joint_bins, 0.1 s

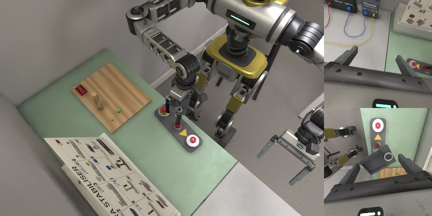R joints 87 16 -83 94 -93 97 -15, 421 -8 233, 0 0 -100, 100 5 0, 110. L joints -22 68 29 128 -120 65 21, 428 383 246, 69 -6 -72, -10 -99 -1, 110. Torso joints 478. Base. Camera 824 224 1004, -38 -31 -87, -64 77 1

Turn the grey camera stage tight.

127 128 127 127 128 127 111 255 128 128 128 128 128 128 128 255 128 128 128 128
